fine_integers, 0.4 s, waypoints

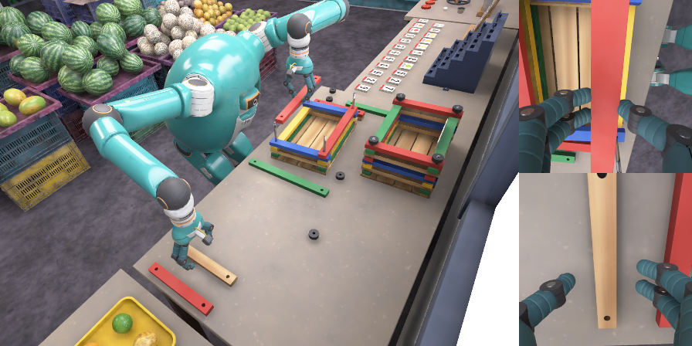R 315 -629 850, -1 -1 -100, -14 -99 1, 61, tips 0 -40 145, 12 39 146, -12 39 147. L 368 -22 988, 0 0 -100, -100 8 0, 22, tips 0 20 145, 12 -20 146, -12 -20 146. Base. Camera 745 -940 1585, -39 61 -69, 89 45 -10
31461,-62924,84984,31265,-2265,-135,6146,0,-3962,14531,1151,3911,14649,-1152,3877,14679,36801,-2160,98817,21324,-23037,-3,2221,0,1956,14470,1151,-1983,14614,-1151,-1966,14628,0,0,0

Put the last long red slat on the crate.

31458,-62932,84983,31266,-2266,-133,6128,0,-3928,14547,1151,3920,14642,-1152,3823,14687,34042,-1744,98211,21375,-23082,-86,722,0,49,13668,1152,-390,14019,-1151,-370,14032,0,-3,0
